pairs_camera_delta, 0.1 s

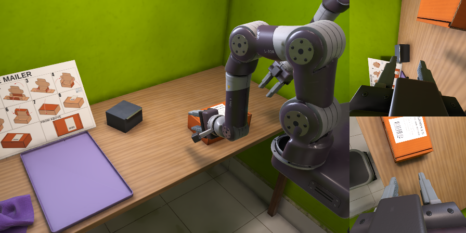R 387 -112 1267, -48 69 54, -40 -72 56, 47. L 73 14 1096, -49 -10 87, 20 95 22, 47. Base. Camera 790, 2 -83 -56

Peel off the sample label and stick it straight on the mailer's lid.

R: position x=+4 y=-1 z=+1 rotation rx=-0.2 ry=+0.3 rz=-0.5 | L: position x=+0 y=+0 z=+0 rotation rx=+0.0 ry=+0.0 rz=-0.1 | base forward=+0 left=+0 turn_left=+0.0
